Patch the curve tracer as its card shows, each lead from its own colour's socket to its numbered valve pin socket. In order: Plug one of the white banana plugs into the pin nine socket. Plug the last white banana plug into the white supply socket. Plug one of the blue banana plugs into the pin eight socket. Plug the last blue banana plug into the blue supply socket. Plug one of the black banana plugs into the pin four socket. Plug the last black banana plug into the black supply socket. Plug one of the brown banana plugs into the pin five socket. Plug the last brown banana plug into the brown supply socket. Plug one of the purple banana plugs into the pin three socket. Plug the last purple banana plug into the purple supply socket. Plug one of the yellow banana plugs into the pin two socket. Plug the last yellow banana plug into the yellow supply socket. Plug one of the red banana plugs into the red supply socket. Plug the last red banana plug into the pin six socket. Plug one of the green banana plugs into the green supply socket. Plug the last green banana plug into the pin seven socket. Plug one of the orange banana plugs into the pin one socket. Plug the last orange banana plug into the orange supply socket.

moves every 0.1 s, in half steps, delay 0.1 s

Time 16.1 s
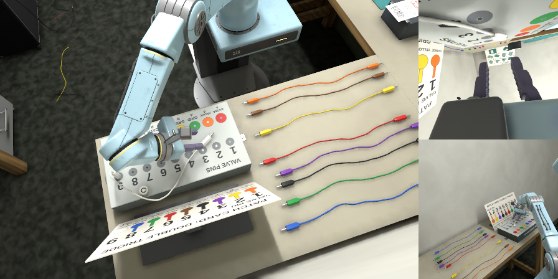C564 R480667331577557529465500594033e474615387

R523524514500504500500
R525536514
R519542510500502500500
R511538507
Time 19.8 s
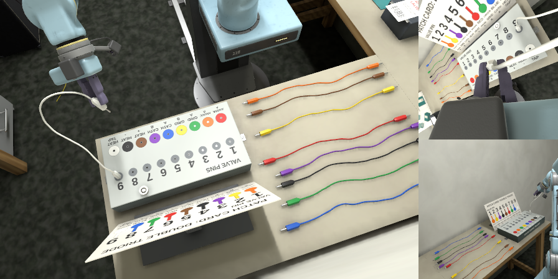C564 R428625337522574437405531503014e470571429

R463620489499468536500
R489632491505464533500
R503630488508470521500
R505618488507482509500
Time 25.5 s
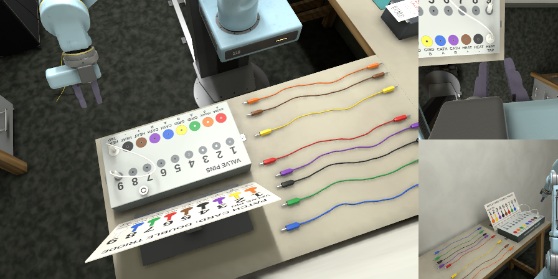C564 R423636347499589455414476454024e474569429

R625532492539456519500
R623536494539454519500
R621536494535454519500
R621538492532452521503
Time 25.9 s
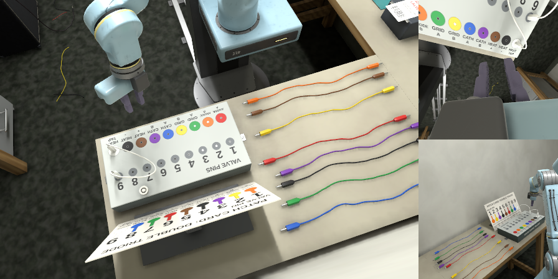C564 R449641347494598481438482423024e488566425

R621538492530448523500
R621536492526446524503
R617536492522446526500
R617536490518446528500
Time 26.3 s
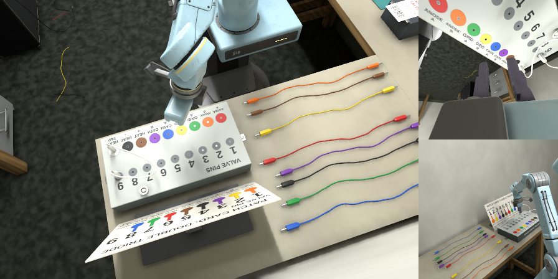C564 R475649345481598499475494403028e501568419

R618536486516444529500
R616534478509444531504
R614534461503444530500
R603532438497450532500
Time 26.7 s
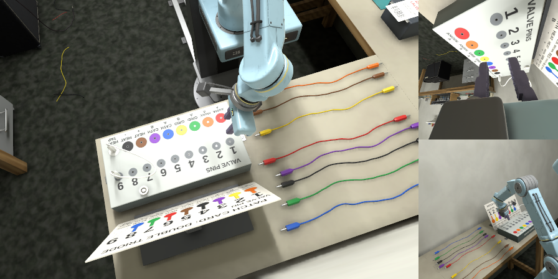C564 R501657341460592497517504402032e517571414

R589528415489456533500
R577526400481460533500
R567522391475466530500
R562520385471468530500
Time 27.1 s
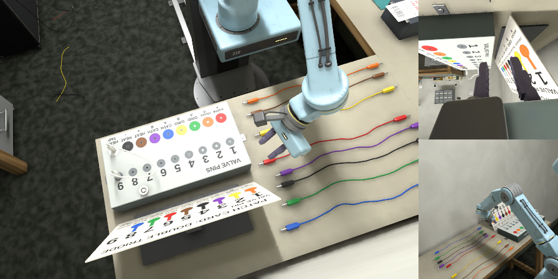C564 R521663324443578474548507413032e534581405

R560522383469472532500
R554532388470476528500
R544552403476484518500
R524560430485492509500
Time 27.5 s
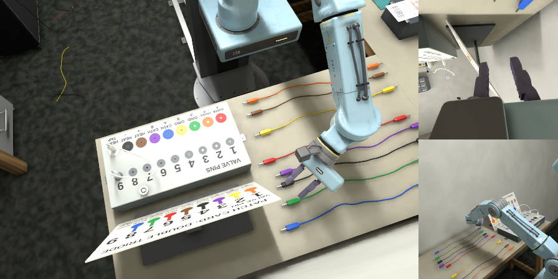C564 R535669299436556447565502424032e549600395

R507560458
R495546484
hold
R494504499
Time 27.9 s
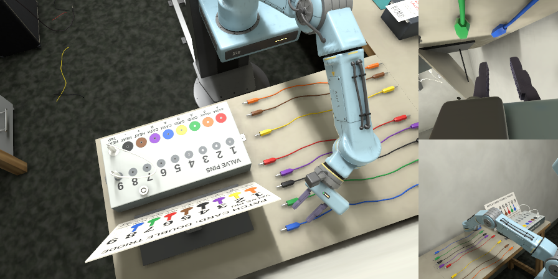C564 R539680289436550441568500427032e553616388

hold
hold
hold
R491512485
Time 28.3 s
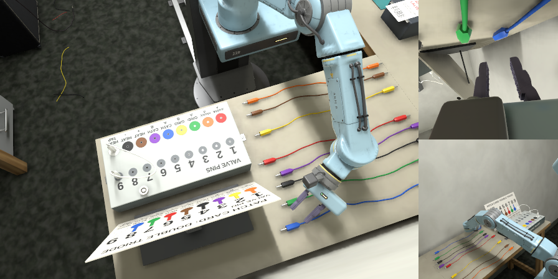C564 R538681289436550441568500426032e553616388

R484524471
R483538468
R488542475
R493538485
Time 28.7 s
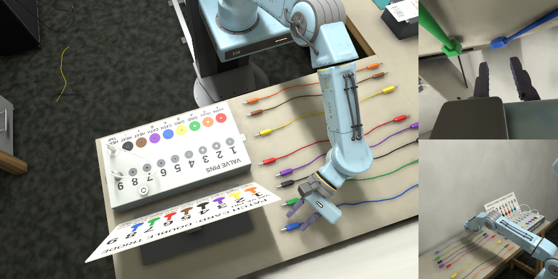C564 R536686285436550442568500426032e551622385

R499526494498498500494
R502512496
R504504494500500500487
R507502493
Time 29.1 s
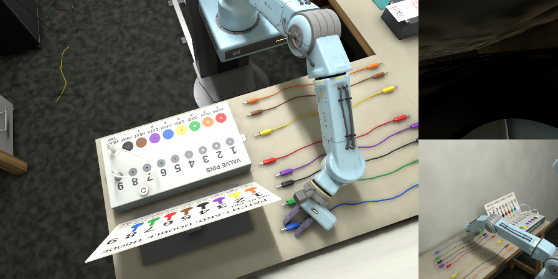C564 R535691282437550441568500427026e551628383

R506502495
R504502496
hold
hold
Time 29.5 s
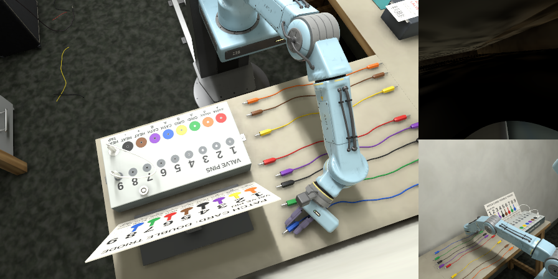C564 R536692281436550441568500426018e551630382

R500502498500500500482
hold
R500502500
hold
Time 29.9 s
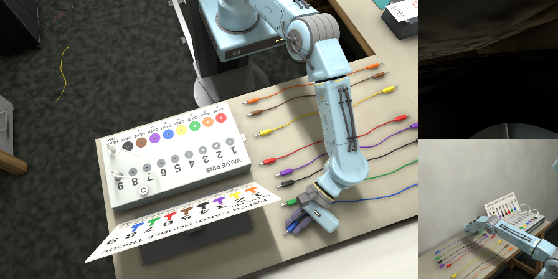C564 R536692281436550441568500426015e551631382

hold
hold
hold
hold
R508478503
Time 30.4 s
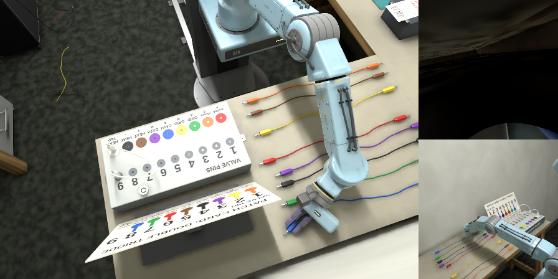C564 R536692281436550441568500426014e551631382

R516448505
R523410510
R523392518
R518378530
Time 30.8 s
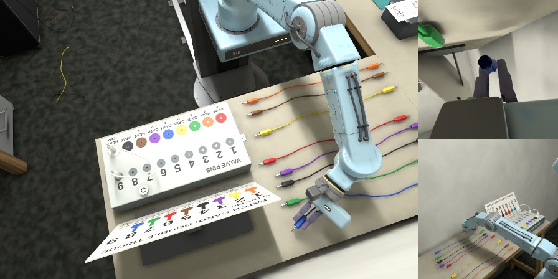C564 R540678283436550441568500427014e552624385

R509374541
R498374552e485390555
R489376561
R485378565
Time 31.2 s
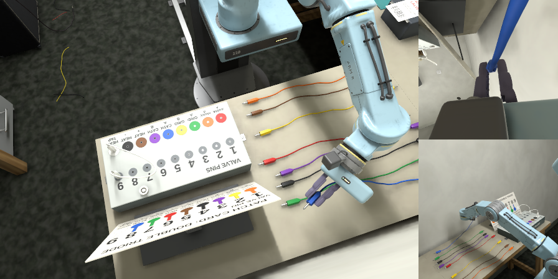C564 R541650293436550441568500427014e551602395

R485382565
R481384565502500500500
R481384565
R484380567500500500500
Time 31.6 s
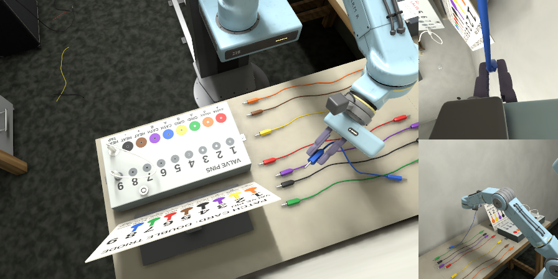C564 R537625307437550441568500427014e546581410

R482380567
R479384564
R473386564
R447396558
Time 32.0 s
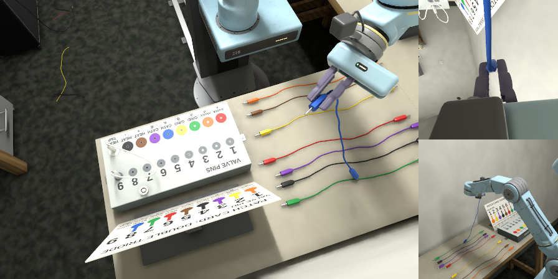C564 R533599322437550441568500427014e539567426

R418418545
R390450525
R373474511
R361490502
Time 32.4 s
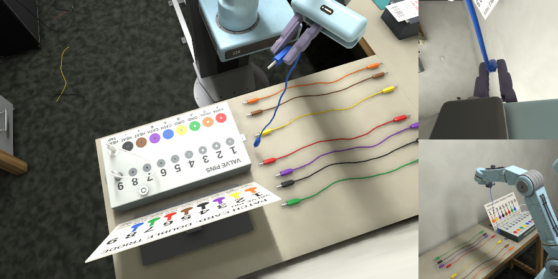C564 R513583330436550441568500427014e529558439

R361494500
R364496499
R365496501
R363496501
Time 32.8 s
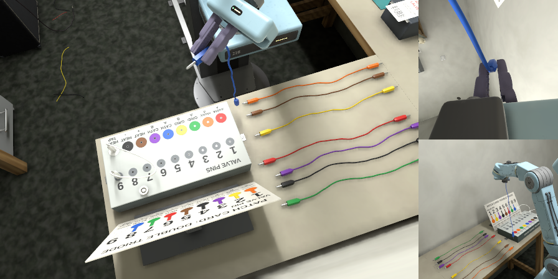C564 R483582330436550441568500427014e519556442

R365498501498502498500
R367508501493512491500
R377520502487524483500
R404544502479532464500
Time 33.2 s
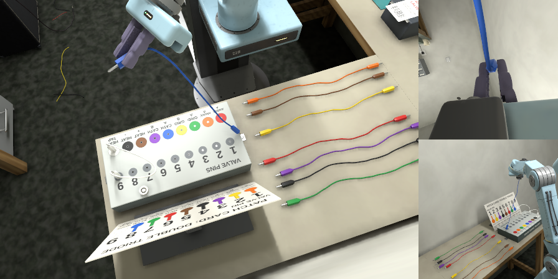C564 R453583331435551444563494422014e511557439

R430566502472534448500
R456582500473536440500
R472592500475536436500
R482598498477538436500
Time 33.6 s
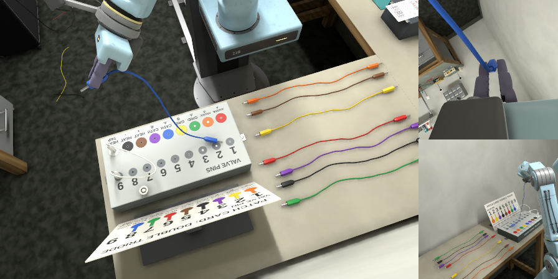C564 R439598331444566449530459414014e503560431

R486596501481540438500
R490598499483542438500
R490598499485544437500
R490592497487544439500
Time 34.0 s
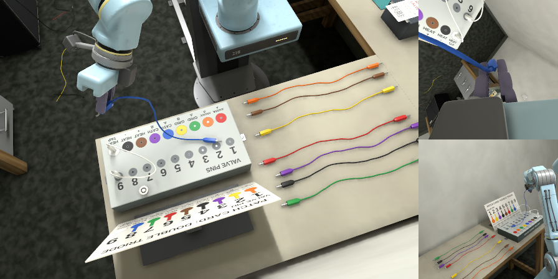C564 R436620331464580453480444420014e495564426

R489592493489546439500
R491590489491546439500
R493588483491546439500
R498584472491544437500
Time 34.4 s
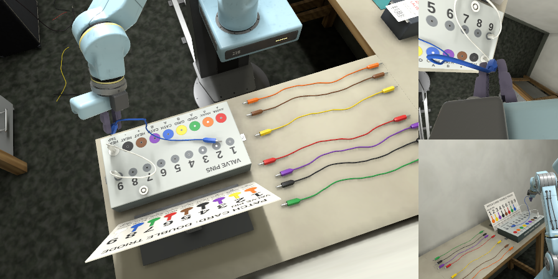C564 R434640329488588454431459440014e484571419

R501584462493542437500
R502586458496534448500
R504588458498526458500
R505576468498514476500
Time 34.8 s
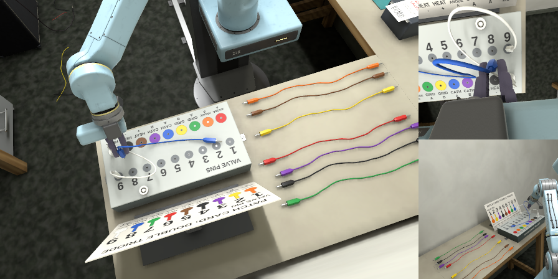C564 R434659321512586451406493466014e472584410

R502560482
R501530494
hold
hold
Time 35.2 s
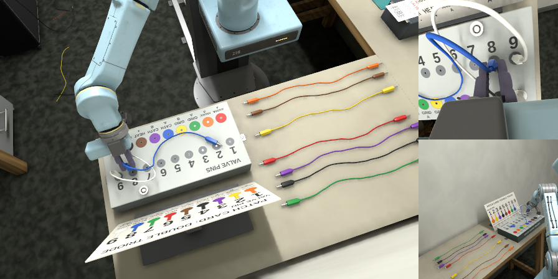C564 R434670317516585449405500470014e467592405

R502498500
hold
hold
R500504500
R498510500
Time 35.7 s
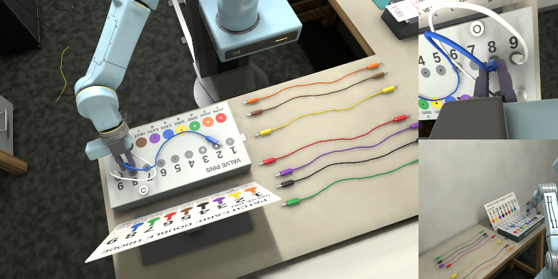C564 R434670317516585450405500470014e467592405

R498516500
R500518500
R500522500
R500528500502500500500
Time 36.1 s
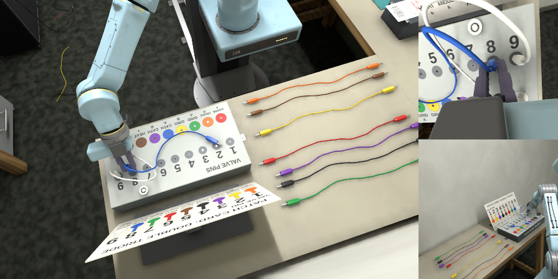C564 R434672317516585449405500470014e466593404

R502534496504500498500
R502528494
R502524494
hold
